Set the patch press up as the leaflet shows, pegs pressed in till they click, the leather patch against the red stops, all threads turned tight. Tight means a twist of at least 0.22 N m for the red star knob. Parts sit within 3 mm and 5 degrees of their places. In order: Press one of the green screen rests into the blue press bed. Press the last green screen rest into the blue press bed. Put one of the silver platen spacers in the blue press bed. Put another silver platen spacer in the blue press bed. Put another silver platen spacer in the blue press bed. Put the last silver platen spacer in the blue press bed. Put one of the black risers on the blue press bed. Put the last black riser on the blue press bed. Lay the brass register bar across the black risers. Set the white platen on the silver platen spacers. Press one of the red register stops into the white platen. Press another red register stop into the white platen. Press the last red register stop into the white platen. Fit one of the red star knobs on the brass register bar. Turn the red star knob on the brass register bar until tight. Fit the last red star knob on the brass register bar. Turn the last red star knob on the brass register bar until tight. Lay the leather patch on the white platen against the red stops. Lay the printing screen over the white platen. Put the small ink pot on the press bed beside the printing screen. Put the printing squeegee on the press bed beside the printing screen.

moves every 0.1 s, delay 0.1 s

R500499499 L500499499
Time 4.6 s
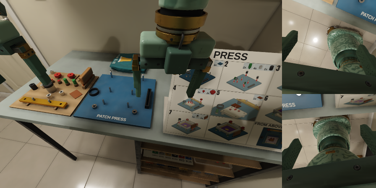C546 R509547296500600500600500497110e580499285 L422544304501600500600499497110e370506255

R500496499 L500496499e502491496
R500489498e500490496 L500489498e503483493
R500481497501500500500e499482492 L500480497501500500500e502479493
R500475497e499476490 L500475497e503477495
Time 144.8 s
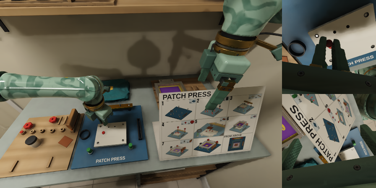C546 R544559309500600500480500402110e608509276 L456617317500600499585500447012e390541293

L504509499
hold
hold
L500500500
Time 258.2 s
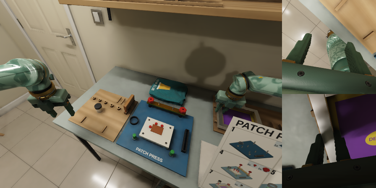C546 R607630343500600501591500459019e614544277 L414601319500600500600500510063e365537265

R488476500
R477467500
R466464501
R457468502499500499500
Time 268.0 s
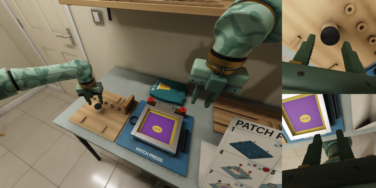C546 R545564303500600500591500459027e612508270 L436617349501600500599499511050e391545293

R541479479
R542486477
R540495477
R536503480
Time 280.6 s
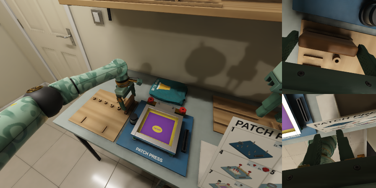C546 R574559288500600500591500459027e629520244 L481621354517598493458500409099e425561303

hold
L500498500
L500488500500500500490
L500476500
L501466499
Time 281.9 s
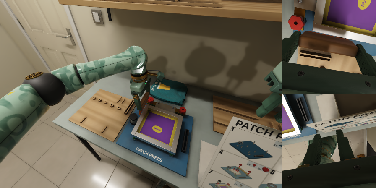C546 R574559288500600500591499459027e629520244 L506602335516598493458500409099e432551306

L542499469500499499500
L542498469
L541499469
L541499469
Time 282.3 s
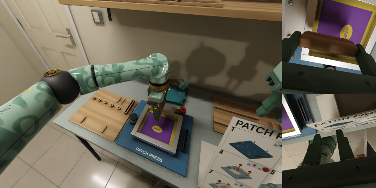C546 R574559288500600500591500459027e629520244 L524602321516598493459500409099e445550305

L542499469
L542500468
L540503469
L534511474
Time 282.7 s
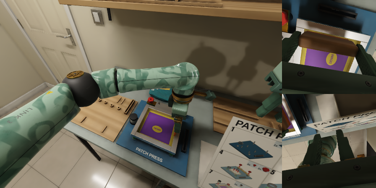C546 R574559288500600500591500459027e629519244 L541602308516598492459499409099e460549302

L526519480
L515521488
L505518496
L500511499
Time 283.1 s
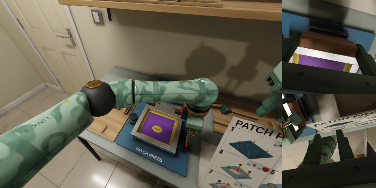C546 R574559288500600500591500459027e629520244 L549611302516598492459500409099e468554298

hold
hold
hold
L500500500499500501500
L500501499496500502500
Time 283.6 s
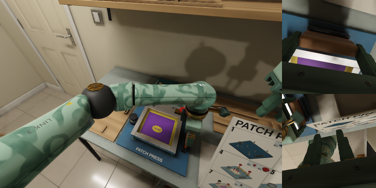C546 R574559288500600500591500459027e629520244 L549612302516598492459500409099e468555298

L500501499495501503500
L500502499495501503500
L500503499497500502500
L500504500499500501500
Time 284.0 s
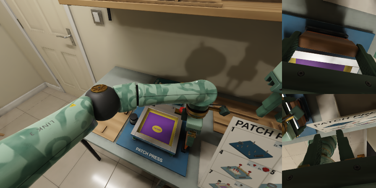C546 R574559288500600500591500459027e629520244 L549613302512598485459491409099e471555296

L500504500
L500504500
L500503501
L501501502
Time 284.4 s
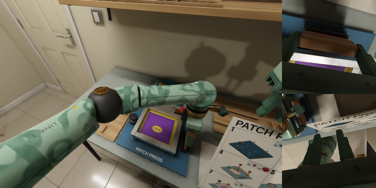C546 R574559288500600500591500459027e629520244 L549615302512598485459491409099e472556295

L501500502
hold
L499500499502500499500
L499501499504500499500
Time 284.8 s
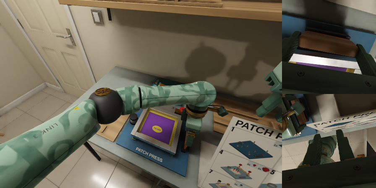C546 R574559288500600500591500459027e629520244 L549615303512598485459491409099e472557295

L499502498504500498500
L499503498504500498500
L499504498503500499500
L499505498502500499500
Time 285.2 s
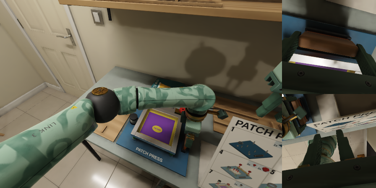C546 R574559288500600500591500459027e629520244 L549617302514599491459498409099e469557296

L499505498
L499505499
L500505499
L500504499
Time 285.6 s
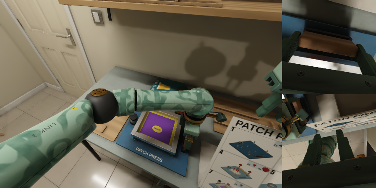C546 R574559288500600500591500459027e629520244 L549619302515599492459499409099e469559296

hold
L500500500
hold
hold
L500500500500500500510
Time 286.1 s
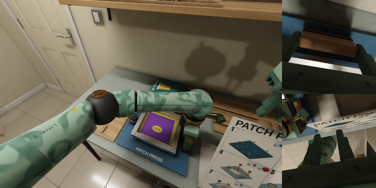C546 R574559288500600500591500459027e629520244 L549620302515599492459499409099e469559296

L500500500500500500509
hold
L499500499
L499496499
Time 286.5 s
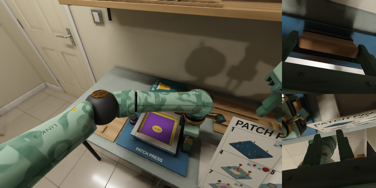C546 R574559288500600500591500459027e629520244 L549620302515599492459499409108e469559296

L500482500
L496470499
L480469495
L464474491
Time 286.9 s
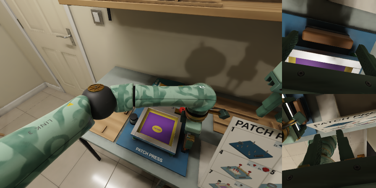C546 R574559288500600500591500459027e629520244 L545610301515599493459500409108e464554299

L455477489
L451480488
L450481488
L450481487
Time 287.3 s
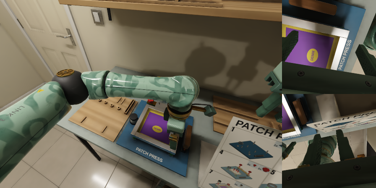C546 R574559288500600500591500459027e629520244 L525601296515599493459500409108e444547306

L450481487
L450482488
L449481488
L450481487
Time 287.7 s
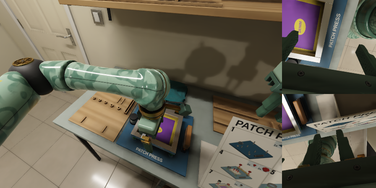C546 R574559288500600500591500459027e629520244 L504593291515599493459500409108e423540306

L453482488
L457484489
L467488491
L478492494
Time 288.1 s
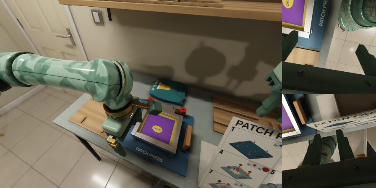C546 R575559288500600500591500459027e630520244 L486586287515599493459500409108e406534301

L489496497
hold
hold
hold
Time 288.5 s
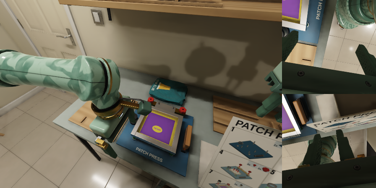C546 R574559288500600500591500459027e629520244 L483585286514599493458499409108e403533300

hold
hold
hold
hold
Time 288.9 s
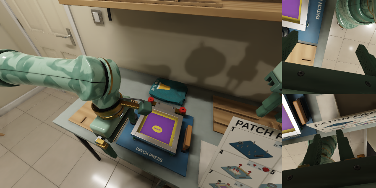C546 R574559288500600500591500459027e629520244 L483585286514599493458499409108e403533300

hold
hold
hold
hold
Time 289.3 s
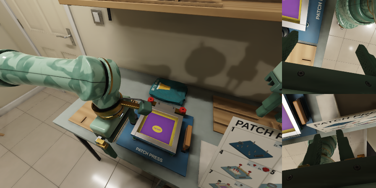C546 R574559288500600500591500459027e629520244 L483585286514599493458499409108e403533300

hold
hold
hold
hold
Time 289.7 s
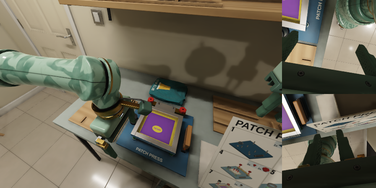C546 R574559288500600500591500459027e629520244 L483585286514599493458499409108e403533300

hold
hold
hold
hold
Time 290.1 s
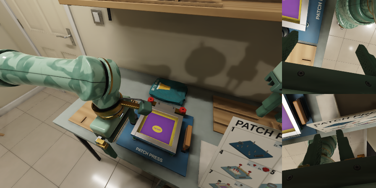C546 R574559288500600500591500459027e629520244 L483585286514599493458499409108e403533300

hold
hold
hold
hold
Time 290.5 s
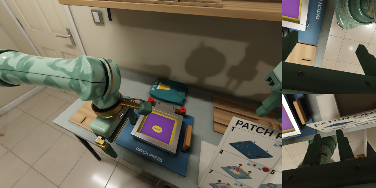C546 R574559288500600500591500459027e629520244 L483585286514599493458499409108e403533300

done
